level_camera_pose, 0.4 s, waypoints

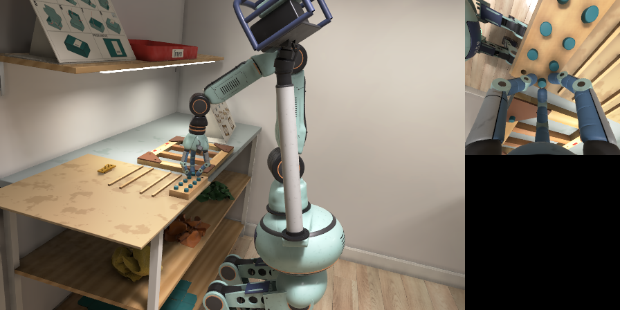R -88 490 1273, 0 100 0, -96 0 29, 22, tips 0 -19 146, 17 9 146, -17 9 146. Base. Camera 534, 4 31 95, 99 -12 0
R478622568500600500404500529022t500500500i500500500m500500500 B500500500

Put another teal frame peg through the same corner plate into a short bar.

R478623568500600500404500529002t500506500i494498500m504498500
